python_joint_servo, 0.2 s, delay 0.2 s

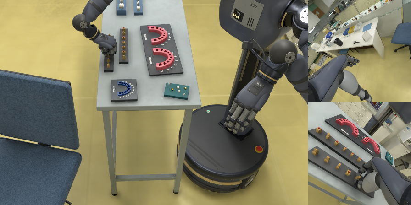R joints 86 53 -123 55 -48 90 31, 458 -459 31, 0 0 -100, -77 64 0, 0, tips 15 36 123, 19 59 125, 6 44 70, -10 40 62, -21 39 56. L joints 60 48 -24 112 56 -108 34, 534 298 334, 0 0 -100, -100 0 0, 96, tips 15 12 123, 21 -106 124, 4 -106 125, -13 -107 122, -28 -104 102. Torso joints 745. Base. Camera 1223 611 1178, -47 -46 -75, -73 69 3
right.servo_j([1.496, 0.931, -2.147, 0.959, -0.841, 1.578, 0.540])
right.gripper.move(0.000)
right.move_thumb(0.015, 0.036, 0.123)
right.move_index(0.019, 0.059, 0.125)
right.move_middle(0.006, 0.044, 0.070)
right.move_ring(-0.010, 0.040, 0.062)
right.move_little(-0.021, 0.039, 0.056)
left.servo_j([1.044, 0.843, -0.416, 1.961, 0.972, -1.880, 0.594])
left.gripper.move(0.096)
left.move_thumb(0.015, 0.012, 0.123)
left.move_index(0.021, -0.106, 0.124)
left.move_middle(0.004, -0.106, 0.125)
left.move_ring(-0.013, -0.107, 0.122)
left.move_little(-0.028, -0.104, 0.102)
torso.move(0.745)
base.move(0.000, 0.000, 0.000)

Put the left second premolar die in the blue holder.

right.servo_j([1.521, 0.944, -2.145, 0.978, -0.849, 1.594, 0.555])
right.move_thumb(0.017, 0.050, 0.118)
right.move_index(0.019, 0.044, 0.119)
right.move_middle(0.006, 0.044, 0.066)
right.move_ring(-0.010, 0.040, 0.058)
right.move_little(-0.021, 0.040, 0.053)
left.servo_j([1.045, 0.843, -0.417, 1.959, 0.971, -1.880, 0.594])
